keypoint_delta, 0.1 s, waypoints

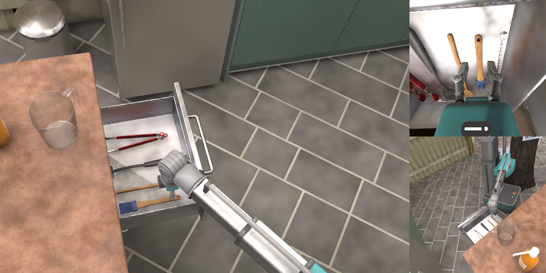R 20 1434 586, -1 100 -1, 24 -1 -97, 34. Camera 1504, 8 87 48, 100 -9 0

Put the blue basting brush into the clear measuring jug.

R500548500500500500500500500
